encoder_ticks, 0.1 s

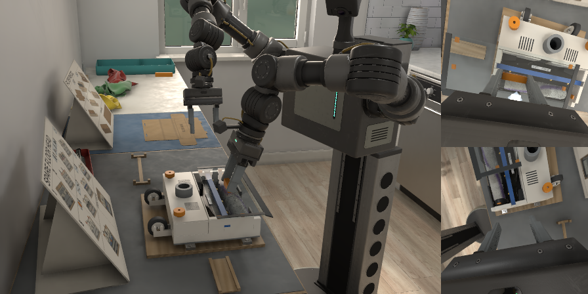R joints 133 25 -124 119 -40 19 -63, 482 -100 172, 12 33 -94, 94 -33 0, 60. L joints 115 29 -107 112 -69 1 -26, 560 166 127, 33 -12 -94, -33 -94 0, 49. Torso joints 650. Base. Camera 1120 1040 616, -49 -80 -36, -86 51 2
3563,2329,640,3399,1598,2268,1335,60,3360,2377,832,3317,1268,2058,1750,49,650,0,0,2048

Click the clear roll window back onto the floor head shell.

3603,2406,618,3448,1580,2288,1299,60,3361,2299,852,3334,1260,2052,1844,39,649,0,0,2048
